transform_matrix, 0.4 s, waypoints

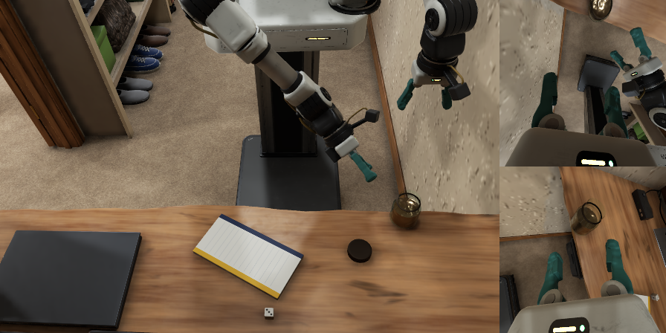R 468 191 836, 49 62 -61, 80 -4 60, 65. L 414 291 988, 0 0 -100, 0 -100 0, 72. Camera 1083 35 1590, -64 -11 -76, -7 99 -9
right matrix: -0.348 0.799 0.490 0.468 0.782 -0.040 0.622 0.191 0.517 0.599 -0.611 0.836; gripper: 0.065
left matrix: 1.000 0.000 -0.002 0.414 0.000 -1.000 -0.001 0.291 -0.002 0.001 -1.000 0.988; gripper: 0.072

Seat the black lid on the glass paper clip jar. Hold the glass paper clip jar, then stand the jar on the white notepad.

right matrix: -0.053 0.825 0.563 0.470 0.566 -0.439 0.698 0.203 0.823 0.355 -0.443 0.817; gripper: 0.072
left matrix: 1.000 0.000 0.006 0.500 0.000 -1.000 0.001 0.272 0.006 -0.001 -1.000 0.957
